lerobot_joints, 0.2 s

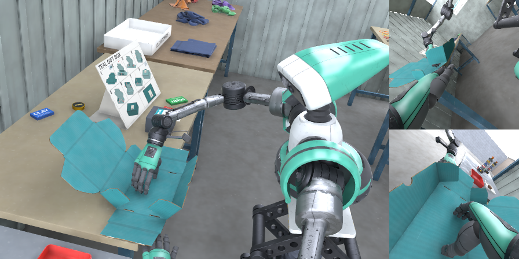R joints 85 33 -87 83 102 -52 -42, 541 -16 817, 1 1 -100, 13 99 1, 79, tips 15 -1 124, 21 93 125, 4 94 125, -13 95 122, -28 95 107. L joints 21 74 -38 94 142 -52 -107, 432 280 743, 20 -37 -91, -16 90 -40, 28, tips 55 -104 74, 27 -144 97, 5 -151 106, -18 -145 98, -40 -122 85. Torso joints 204. Base. Camera 307 1053 1683, 8 -86 -50, -98 -17 12
{"right_j1.pos": 85.2, "right_j2.pos": 33.3, "right_j3.pos": -87.2, "right_j4.pos": 83.3, "right_j5.pos": 102.2, "right_j6.pos": -52.3, "right_j7.pos": -41.7, "right_grip.pos": 83, "right_thumb_x.pos": 15.0, "right_thumb_y.pos": -0.5, "right_thumb_z.pos": 124.2, "right_index_x.pos": 21.1, "right_index_y.pos": 93.5, "right_index_z.pos": 125.0, "right_middle_x.pos": 3.9, "right_middle_y.pos": 94.1, "right_middle_z.pos": 125.4, "right_ring_x.pos": -12.6, "right_ring_y.pos": 94.6, "right_ring_z.pos": 121.8, "right_little_x.pos": -27.6, "right_little_y.pos": 95.0, "right_little_z.pos": 107.0, "left_j1.pos": 20.9, "left_j2.pos": 73.8, "left_j3.pos": -38.2, "left_j4.pos": 93.5, "left_j5.pos": 142.0, "left_j6.pos": -51.8, "left_j7.pos": -107.4, "left_grip.pos": 30, "left_thumb_x.pos": 55.5, "left_thumb_y.pos": -103.9, "left_thumb_z.pos": 74.0, "left_index_x.pos": 27.3, "left_index_y.pos": -143.9, "left_index_z.pos": 96.5, "left_middle_x.pos": 4.8, "left_middle_y.pos": -150.7, "left_middle_z.pos": 105.6, "left_ring_x.pos": -17.6, "left_ring_y.pos": -144.7, "left_ring_z.pos": 97.6, "left_little_x.pos": -39.7, "left_little_y.pos": -122.5, "left_little_z.pos": 85.2, "t1.pos": 204.0, "forward.pos": 0.0, "left.pos": 0.0, "turn_left.pos": 0.0}

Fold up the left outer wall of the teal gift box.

{"right_j1.pos": 84.6, "right_j2.pos": 33.1, "right_j3.pos": -87.5, "right_j4.pos": 82.6, "right_j5.pos": 102.3, "right_j6.pos": -52.2, "right_j7.pos": -42.3, "right_grip.pos": 67, "right_thumb_x.pos": 15.9, "right_thumb_y.pos": 3.6, "right_thumb_z.pos": 125.0, "right_index_x.pos": 21.1, "right_index_y.pos": 93.5, "right_index_z.pos": 124.9, "right_middle_x.pos": 4.0, "right_middle_y.pos": 92.2, "right_middle_z.pos": 126.2, "right_ring_x.pos": -12.6, "right_ring_y.pos": 94.6, "right_ring_z.pos": 121.8, "right_little_x.pos": -27.5, "right_little_y.pos": 95.1, "right_little_z.pos": 107.3, "left_j1.pos": 26.1, "left_j2.pos": 74.7, "left_j3.pos": -38.4, "left_j4.pos": 96.3, "left_j5.pos": 136.7, "left_j6.pos": -51.1, "left_j7.pos": -98.2, "left_grip.pos": 30, "left_thumb_x.pos": 55.2, "left_thumb_y.pos": -103.8, "left_thumb_z.pos": 74.0, "left_index_x.pos": 26.8, "left_index_y.pos": -143.7, "left_index_z.pos": 96.6, "left_middle_x.pos": 4.7, "left_middle_y.pos": -153.7, "left_middle_z.pos": 101.5, "left_ring_x.pos": -17.8, "left_ring_y.pos": -145.0, "left_ring_z.pos": 97.3, "left_little_x.pos": -39.7, "left_little_y.pos": -122.5, "left_little_z.pos": 85.2, "t1.pos": 203.5, "forward.pos": 0.2, "left.pos": -0.1, "turn_left.pos": 0.0}
